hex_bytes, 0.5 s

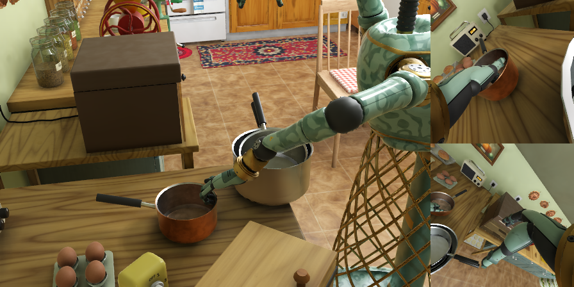R 104 284 1179, 0 100 0, -100 0 7, 81, tips 13 -10 103, 18 89 104, 3 90 105. L -7 713 925, -1 99 17, 100 0 9, 0, tips 55 -80 68, 19 -70 89, 4 -71 93. Camera 770, -2 51 86, 100 4 0

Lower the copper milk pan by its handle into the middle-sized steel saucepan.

7FF7F67FF8008007FF0008008008008008008008008008005ADA0279D830805738FFF8008008008028167F880080C7FA
